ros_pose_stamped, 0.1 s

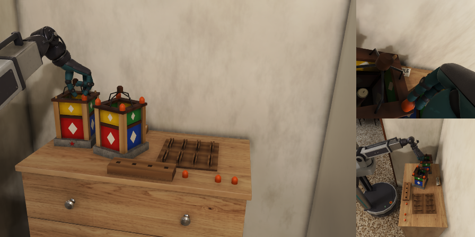R 669 -199 1172, 1 -1 -100, 59 -81 1, 22, tips 15 29 122, 24 67 123, 6 64 122, -8 31 78, -18 32 70. Base. Camera -540 -489 1492, 94 -6 -33, -5 -100 3
pose: {position: {x: 0.6686, y: -0.1992, z: 1.1718}, orientation: {x: 0.951, y: 0.310, z: 0.004, w: 0.006}}
gripper: {position: 0.0216}
thumb: {thumb_x: 0.0146, thumb_y: 0.0292, thumb_z: 0.1217}
index: {index_x: 0.0243, index_y: 0.0672, index_z: 0.1227}
middle: {middle_x: 0.0056, middle_y: 0.0644, middle_z: 0.1216}
ring: {ring_x: -0.0084, ring_y: 0.0311, ring_z: 0.0785}
little: {little_x: -0.0178, little_y: 0.0323, little_z: 0.0700}
base: {forward: 0.0000, left: 0.0000, turn_left: 0.000}

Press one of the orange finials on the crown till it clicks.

pose: {position: {x: 0.6686, y: -0.1987, z: 1.1730}, orientation: {x: 0.951, y: 0.310, z: 0.000, w: -0.001}}
gripper: {position: 0.0232}
thumb: {thumb_x: 0.0147, thumb_y: 0.0290, thumb_z: 0.1217}
index: {index_x: 0.0237, index_y: 0.0664, index_z: 0.1226}
middle: {middle_x: 0.0066, middle_y: 0.0684, middle_z: 0.1235}
ring: {ring_x: -0.0083, ring_y: 0.0314, ring_z: 0.0775}
little: {little_x: -0.0176, little_y: 0.0321, little_z: 0.0698}
